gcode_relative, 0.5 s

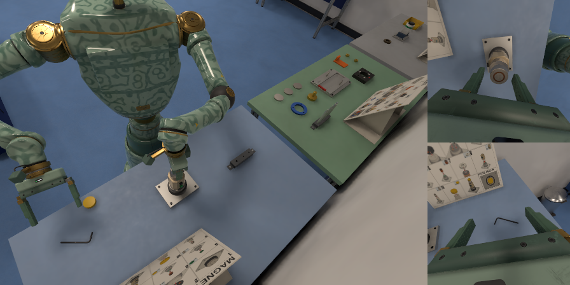R 542 -319 150, 81 13 -57, 15 -99 0, 110. L 517 54 174, 0 -1 -100, -100 -2 0, 60. Base. Camera 866 -15 855, -50 28 -82, 35 93 10

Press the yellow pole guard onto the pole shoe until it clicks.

T1 G91 G1 X-78.9 Y35.1 Z-69.6 A-0.2 B1.0 C1.3 S109.7
T2 G91 G1 X12.6 Y85.5 Z37.0 A-10.1 B-13.6 C26.0 S83.4
